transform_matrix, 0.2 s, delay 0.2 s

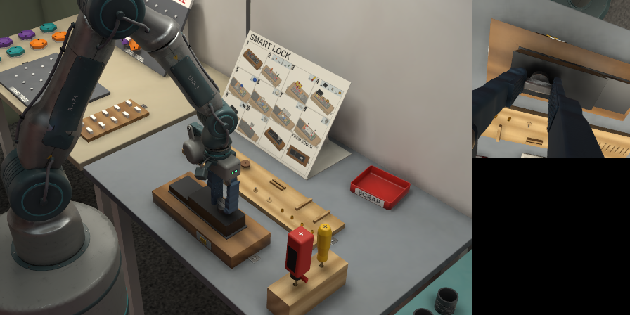R 403 -184 105, -1 1 -100, 20 98 0, 36. Camera -527 -959 1158, 63 49 -61, 61 -79 -1
matrix: -0.981 0.195 -0.008 0.403 0.195 0.981 0.006 -0.184 0.009 0.004 -1.000 0.105; gripper: 0.036

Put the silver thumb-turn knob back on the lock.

matrix: -0.981 0.195 -0.007 0.402 0.195 0.981 0.008 -0.183 0.008 0.006 -1.000 0.095; gripper: 0.000
